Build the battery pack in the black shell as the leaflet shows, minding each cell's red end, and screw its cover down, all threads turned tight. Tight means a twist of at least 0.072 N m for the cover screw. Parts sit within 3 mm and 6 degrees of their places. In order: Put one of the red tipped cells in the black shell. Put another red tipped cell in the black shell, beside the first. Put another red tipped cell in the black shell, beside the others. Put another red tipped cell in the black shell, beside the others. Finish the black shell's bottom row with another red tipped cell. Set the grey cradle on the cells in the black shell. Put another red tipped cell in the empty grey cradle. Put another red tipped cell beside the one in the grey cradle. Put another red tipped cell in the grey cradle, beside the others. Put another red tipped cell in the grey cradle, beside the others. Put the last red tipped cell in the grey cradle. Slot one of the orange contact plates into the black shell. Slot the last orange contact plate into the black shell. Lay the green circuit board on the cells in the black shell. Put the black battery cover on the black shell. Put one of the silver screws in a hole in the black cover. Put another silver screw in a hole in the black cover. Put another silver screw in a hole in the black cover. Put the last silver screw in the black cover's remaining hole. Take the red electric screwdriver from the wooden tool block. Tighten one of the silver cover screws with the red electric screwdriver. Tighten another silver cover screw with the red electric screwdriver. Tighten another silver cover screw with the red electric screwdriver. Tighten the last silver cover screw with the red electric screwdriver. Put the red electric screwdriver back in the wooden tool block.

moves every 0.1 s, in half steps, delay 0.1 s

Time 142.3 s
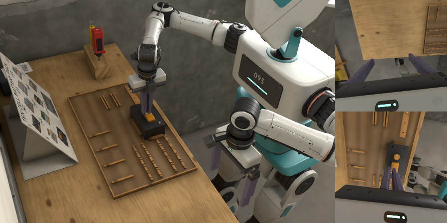C542 R491759537499600501590500543008e501697611 L550722426500600500450500586128e620672406

R506532475
R502526493
hold
hold
hold
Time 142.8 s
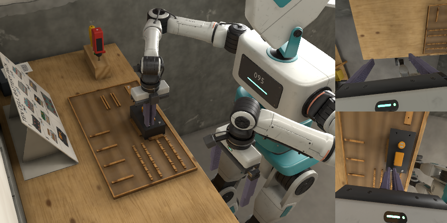C542 R493765529499600500590501543008e499699604 L550722426500600500450500586128e620672406

R500502500498498501500
R499504498497498503500
R499506498498500505500
R500508500
R500508500
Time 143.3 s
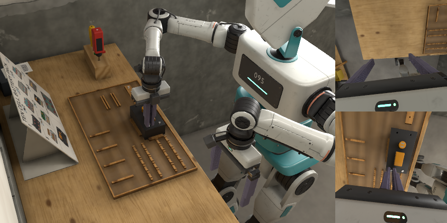C542 R493765529497600499590503544008e499699605 L550722426500600500450500586128e620672406

R500508500
R500508500
R500508500
R500508500
hold
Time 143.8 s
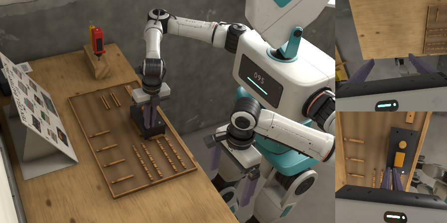C542 R493768529497600499590504544008e499700605 L550722426500600500450500586128e620672406

hold
R502500499500500500507
hold
hold
hold
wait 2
